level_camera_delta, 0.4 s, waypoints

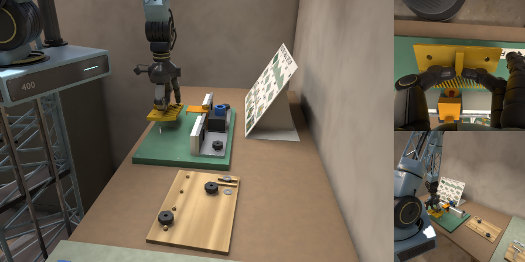R -121 424 1074, 0 100 1, 15 -1 99, 8, tips 0 -18 157, 30 98 175, 0 13 160, -30 95 176. Base. Camera 518, 0 44 90, 100 1 0

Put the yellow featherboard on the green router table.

R515510478499500500492t500510495i500500500m500482490r500501500 B500500500
